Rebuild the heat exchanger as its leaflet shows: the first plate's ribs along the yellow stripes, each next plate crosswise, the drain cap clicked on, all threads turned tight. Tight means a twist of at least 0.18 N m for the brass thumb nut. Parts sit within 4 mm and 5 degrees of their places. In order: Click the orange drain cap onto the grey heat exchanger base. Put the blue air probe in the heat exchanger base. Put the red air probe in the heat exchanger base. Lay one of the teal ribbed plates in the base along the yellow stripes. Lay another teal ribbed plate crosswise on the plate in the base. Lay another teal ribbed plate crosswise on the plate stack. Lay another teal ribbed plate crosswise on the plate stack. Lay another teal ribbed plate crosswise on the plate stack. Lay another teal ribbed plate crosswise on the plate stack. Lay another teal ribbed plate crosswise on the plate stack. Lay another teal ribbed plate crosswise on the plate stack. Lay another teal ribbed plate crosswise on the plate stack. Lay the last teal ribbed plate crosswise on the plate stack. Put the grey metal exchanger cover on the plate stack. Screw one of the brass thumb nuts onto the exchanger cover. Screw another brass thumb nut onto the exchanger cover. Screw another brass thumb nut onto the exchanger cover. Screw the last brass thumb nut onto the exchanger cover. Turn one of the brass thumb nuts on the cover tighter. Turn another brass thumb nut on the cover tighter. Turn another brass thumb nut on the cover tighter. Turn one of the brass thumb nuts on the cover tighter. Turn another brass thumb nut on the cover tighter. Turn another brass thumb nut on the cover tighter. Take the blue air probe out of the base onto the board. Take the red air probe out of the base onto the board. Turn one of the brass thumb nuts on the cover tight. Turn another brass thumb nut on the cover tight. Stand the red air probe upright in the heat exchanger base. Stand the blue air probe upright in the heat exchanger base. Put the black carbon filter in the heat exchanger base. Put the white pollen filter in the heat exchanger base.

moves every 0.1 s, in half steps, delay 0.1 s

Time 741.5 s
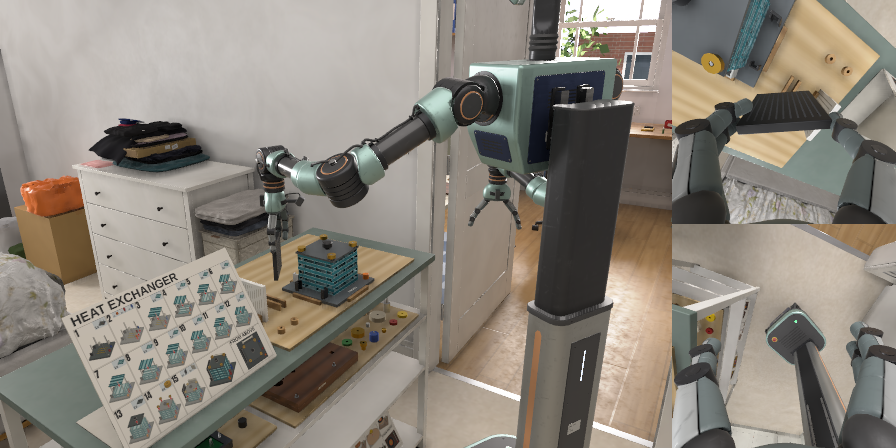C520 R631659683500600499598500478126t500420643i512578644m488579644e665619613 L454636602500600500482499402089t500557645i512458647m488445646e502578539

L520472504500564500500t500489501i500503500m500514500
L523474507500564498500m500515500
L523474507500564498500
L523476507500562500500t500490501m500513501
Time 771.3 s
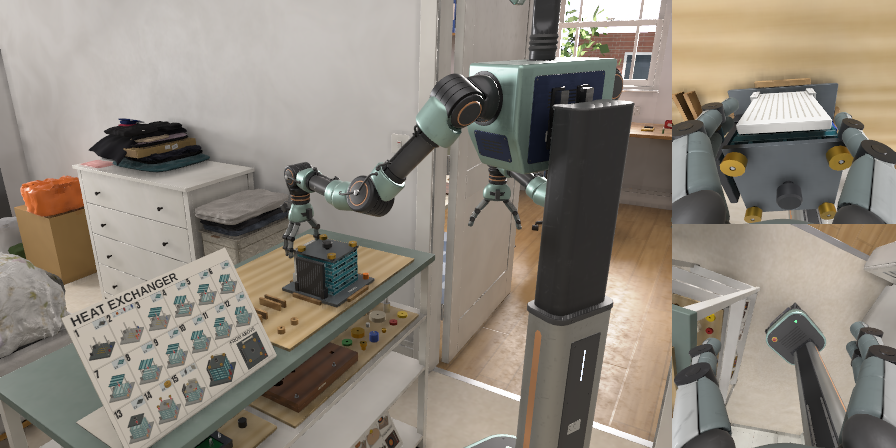C520 R631659683500600499598500478126t500420643i512578644m488579644e665619613 L469658643501600502566498575113t500567645i512440647m488434646e520600580

Lt500499500
hold
L502494498
L502480498
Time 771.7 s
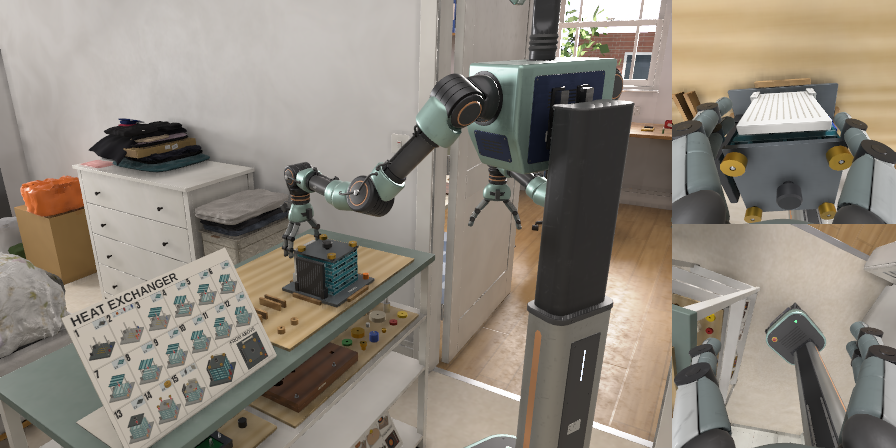C520 R631659683500600499598500478126t500420643i512578644m488579644e665619613 L469658643501600502566498575113t500566645i512436647m488435646e519600580

L502462498
L502448498
L505438497
L517428489
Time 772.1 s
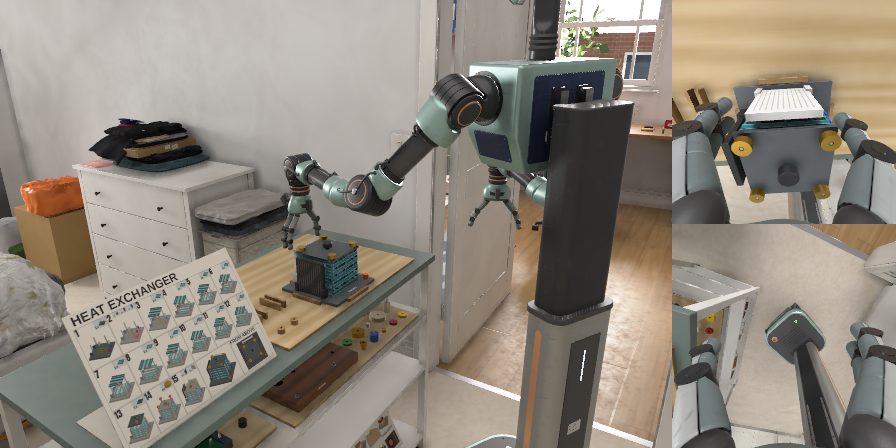C520 R631659683500600499598500478126t500420643i512578644m488579644e665619613 L469650643500600502566498575114t500566645i512436647m488435646e518599579

L530422476502500500500
L550428458504500501500
L565442447504500501500
L560456450
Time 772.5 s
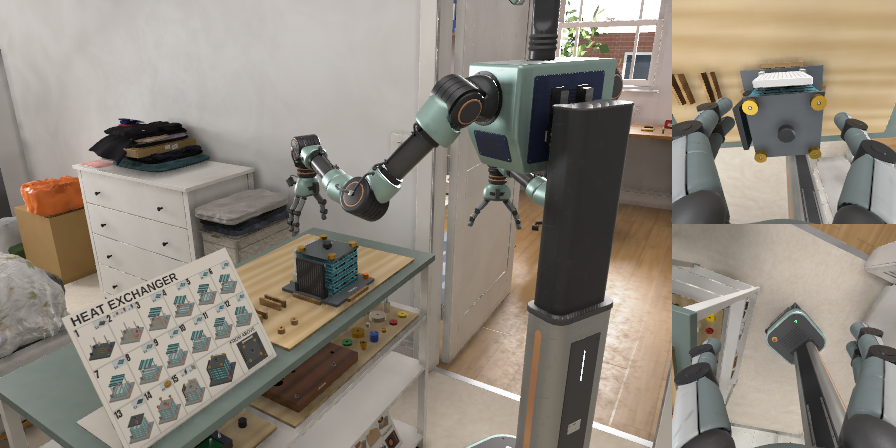C520 R631659683500600499598500478126t500420643i512578644m488579644e665619613 L476635636499600504566497575114t500566645i512436647m488435646e515599570

L547470463502500500500
L527484481
hold
hold
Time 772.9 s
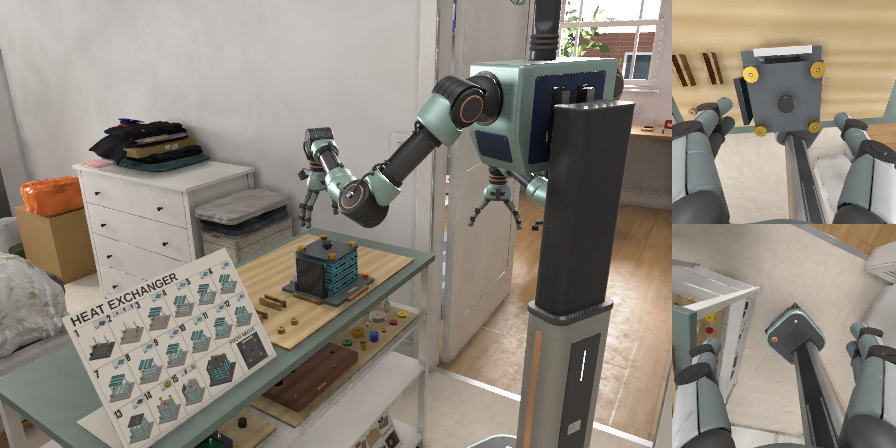C520 R631659683500600499598500478126t500420643i512578644m488579644e665619613 L484629630498600506566497575114t500566645i512436647m488435646e514598558

hold
hold
hold
hold
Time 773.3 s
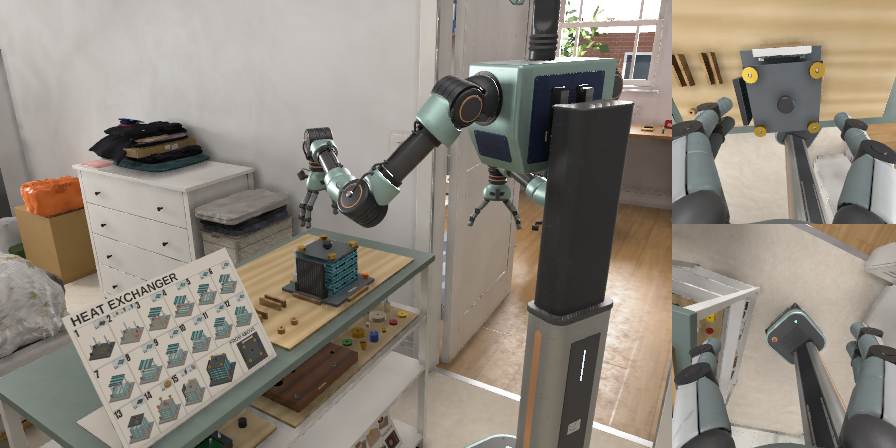C520 R631659683500600499598500478126t500420643i512578644m488579644e665619613 L484630630499600505566497575114t500566645i512436647m488435646e514598558

hold
hold
hold
hold
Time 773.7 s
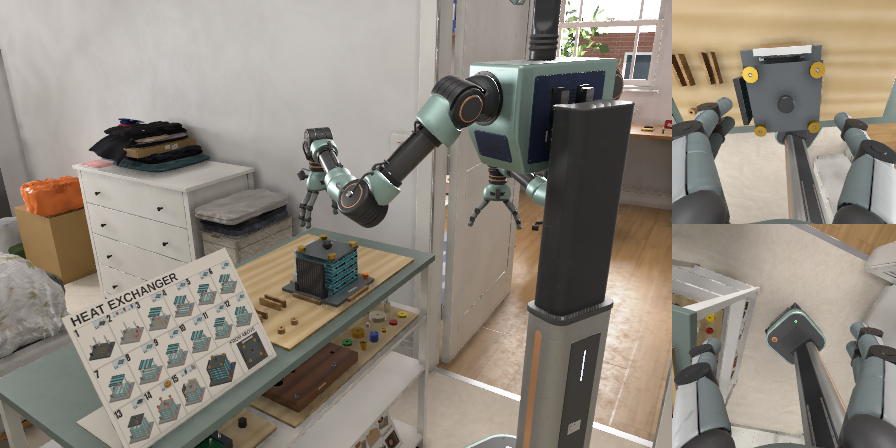C520 R631659683500600499598500478126t500420643i512578644m488579644e665619613 L484630630499600505566497575114t500566645i512436647m488435646e514598558

hold
hold
hold
hold
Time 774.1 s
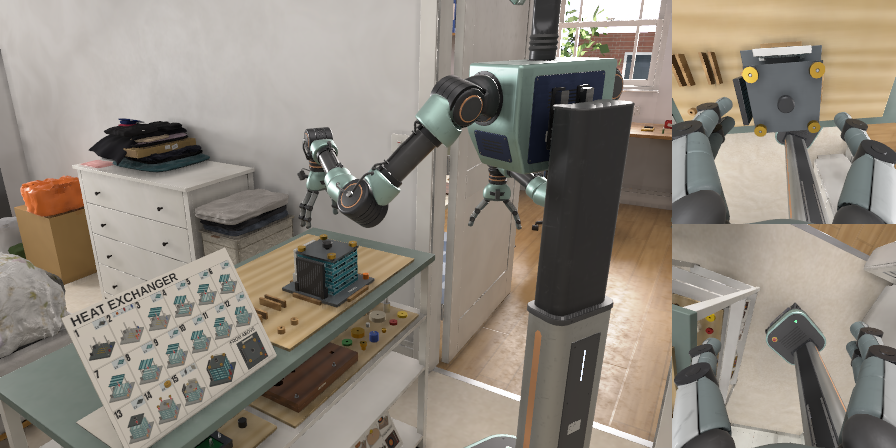C520 R631659683500600499598500478126t500420643i512578644m488579644e664619613 L484630630499600505566497575114t500566645i512436647m488435646e514598558

done
